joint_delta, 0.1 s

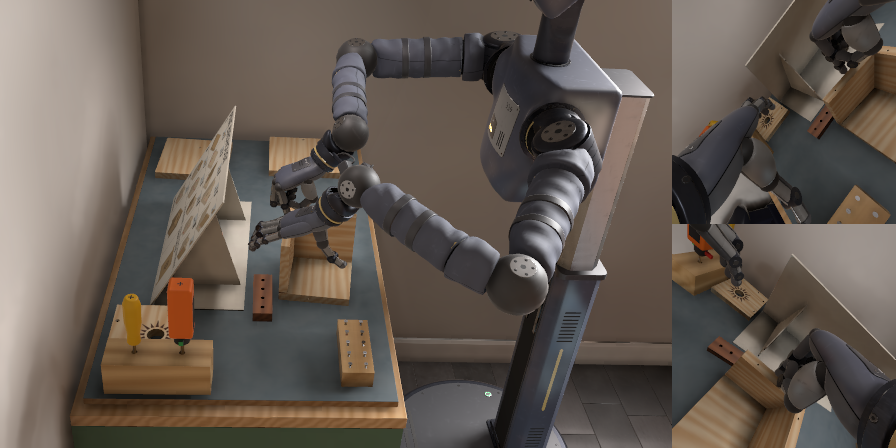R joints 84 11 -95 96 43 -81 89, 555 64 183, 7 2 -100, 100 5 7, 0, tips 22 43 82, 18 46 124, 6 44 74, -10 40 66, -22 39 60. L joints 60 61 -59 112 65 -65 23, 541 241 208, 0 0 -100, -91 42 0, 96, tips 15 36 106, 22 -130 107, 4 -130 108, -12 -131 104, -31 -125 83. Torso joints 802. Base. Camera 641 1447 1093, -11 -83 -55, -99 8 8

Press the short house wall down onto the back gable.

R496517479542413567483501t499501498i500502500m500500500r500500500l500499501 Lt499499501i500500500m500501501r500500500l500500500 B500500500
